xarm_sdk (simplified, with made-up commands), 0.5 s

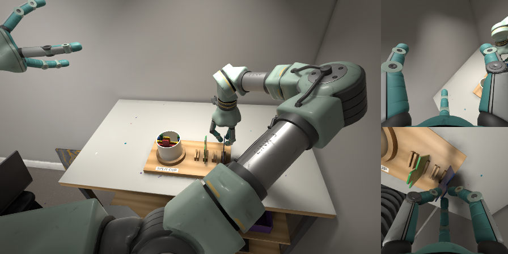R 434 -438 139, 0 -1 -100, -33 -94 1, 15, tips 0 -14 147, 14 8 147, -14 8 147. L 486 -26 527, 61 -79 -7, -79 -61 -3, 142, tips 0 82 147, 71 -41 147, -71 -41 147. Camera -64 -255 672, 74 -9 -66, -18 -98 -6
right.set_servo_cartesian([434.5, -438.2, 138.8, 179.6, 0.1, -19.2])
right.set_gripper_position(91)
right.move_thumb(0.0, -14.2, 146.5)
right.move_index(14.2, 8.3, 146.5)
right.move_middle(-14.1, 8.1, 146.7)
left.set_servo_cartesian([486.1, -26.3, 526.7, -155.7, -85.4, -76.4])
left.set_gripper_position(850)
left.move_thumb(0.0, 82.0, 146.6)
left.move_index(71.1, -41.0, 146.5)
left.move_middle(-71.1, -41.0, 146.5)

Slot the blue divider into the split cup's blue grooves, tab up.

right.set_servo_cartesian([434.8, -438.5, 161.4, 179.6, 0.1, -19.2])
right.set_gripper_position(0)
right.move_thumb(0.0, -11.6, 146.9)
right.move_index(6.2, 3.9, 146.8)
right.move_middle(-9.7, 5.3, 147.1)
left.set_servo_cartesian([486.5, -26.2, 526.6, -155.8, -85.4, -76.1])
